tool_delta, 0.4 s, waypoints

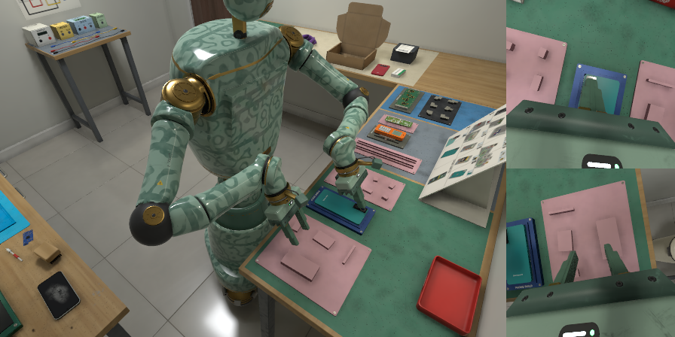R 97 673 471, 40 87 -29, -58 0 -81, 50. L 308 712 602, 40 86 -31, -61 -1 -79, 0. Base. Camera 752, -3 67 74, 100 4 0

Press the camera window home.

L492499513500500500501 B500500500
